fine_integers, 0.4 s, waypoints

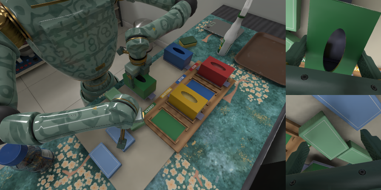R 488 -100 86, -25 18 -95, -59 -81 1, 95. L 386 66 106, -1 0 -100, -1 100 0, 82. Base. Camera 701 -209 609, -41 38 -83, 71 71 -2
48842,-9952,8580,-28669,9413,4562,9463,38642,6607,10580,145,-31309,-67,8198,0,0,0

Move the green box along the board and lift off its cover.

48834,-9941,8589,-28663,9412,4561,9463,38623,5005,7720,140,-31328,47,7205,2,10,2
